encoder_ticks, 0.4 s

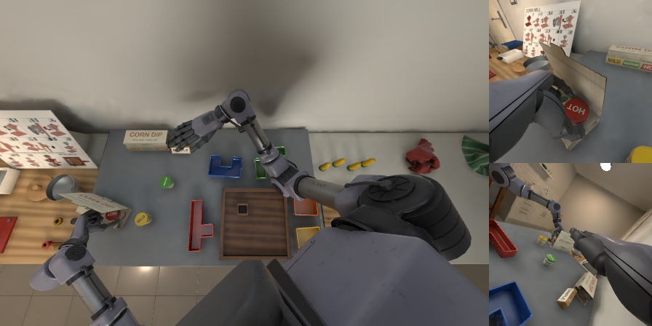R joints 21 1 107 63 -97 -51, 510 -77 1007, 9 43 -90, 19 88 44, 30, tips 55 104 74, 30 143 97, 5 154 102, -20 145 97, -44 122 86. L joints 10 31 91 50 -59 18, 557 378 890, 8 -50 -86, -98 -18 0, 41, tips 15 -8 125, 24 -84 126, 5 -44 74, -11 -40 66, -27 -38 59. Torso joints 500. Base. Camera 199 -34 1585, 24 -20 -95, -65 -76 0
2288,2057,3266,2761,939,1471,30,55,104,74,30,143,97,5,154,102,-20,145,97,-44,122,86,2165,2396,3086,2616,1376,2248,41,15,-8,125,24,-84,126,5,-44,74,-11,-40,66,-27,-38,59,500,0,0,2048

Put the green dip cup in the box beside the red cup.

2287,2057,3267,2761,939,1471,30,55,104,74,30,143,96,5,154,102,-20,144,98,-44,121,86,2123,2481,3172,2664,1368,2318,47,15,-5,125,25,-89,126,5,-44,73,-11,-40,66,-27,-38,59,500,0,0,2048
